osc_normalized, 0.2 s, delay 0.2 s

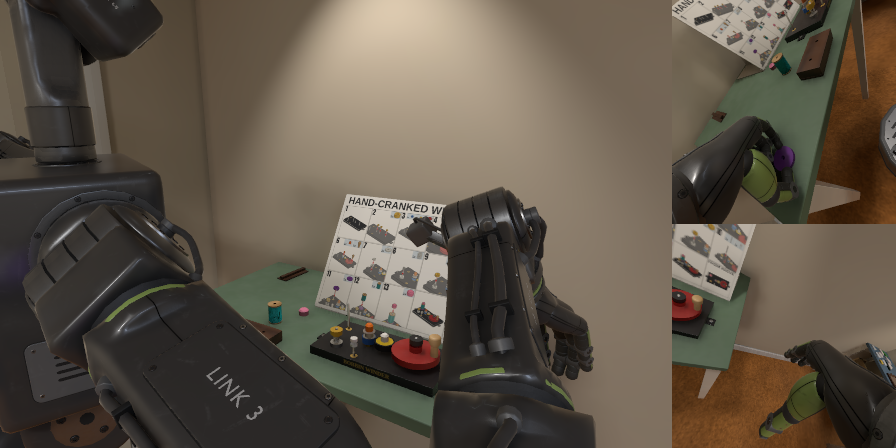R 431 -331 968, -1 0 -100, 100 1 -1, 96, tips 15 -12 123, 21 106 124, 4 106 125, -13 107 122, -28 104 102. L 219 420 795, 0 -1 -100, -93 36 0, 17, tips 17 -24 106, 17 -68 107, 6 -44 65, -10 -41 58, -22 -41 52. Base. Camera 17 -589 1264, 52 82 -24, 85 -53 -1

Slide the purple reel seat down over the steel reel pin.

[0.002, 0.003, 0.000, 0.000, 0.000, 0.000, -1.00, 0.000, 0.000, 0.000, 0.000, 0.000, 0.000, 0.000, 0.000, 0.000, 0.000, 0.000, 0.000, 0.000, 0.000, 0.000, 0.051, -0.046, 0.115, -0.001, 0.000, 0.014, 0.96, 0.000, 0.000, 0.000, 0.000, 0.000, 0.000, 0.000, 0.000, 0.000, 0.000, 0.000, 0.000, 0.000, 0.000, 0.000, 0.000, 0.000, 0.000]
